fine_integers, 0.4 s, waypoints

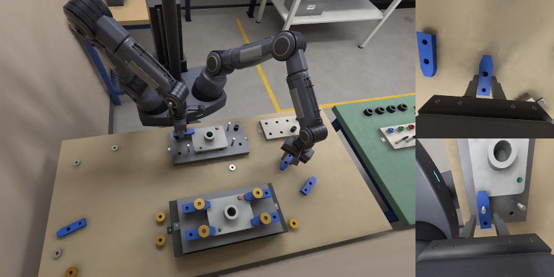R 306 -70 88, 0 0 -100, 99 -16 0, 40. L 558 345 27, 0 0 -100, -84 -55 0, 28. Base. Camera 769 -155 833, -45 21 -87, 34 94 6
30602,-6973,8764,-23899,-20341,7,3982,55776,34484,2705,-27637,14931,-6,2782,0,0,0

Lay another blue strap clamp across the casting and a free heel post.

28576,-18968,10174,-27624,-15024,-63,4582,46601,26665,8299,-24819,19267,21,0,5,-13,5
